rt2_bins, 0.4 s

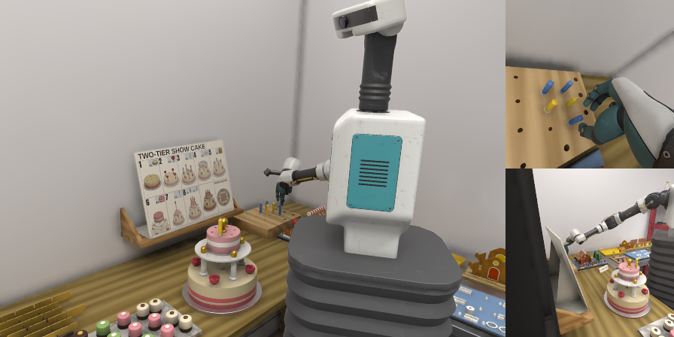R 298 -819 121, 2 -7 -100, 34 -94 8, 30, tips 15 25 124, 24 70 125, 6 70 125, -10 41 66, -21 39 59. Base. Camera 69 837 691, 21 -95 -25, -97 -23 4

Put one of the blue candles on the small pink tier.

0 128 128 121 128 128 128 188 128 131 128 128 124 128 128 124 128 128 128 128 128 128 128 128 128 128
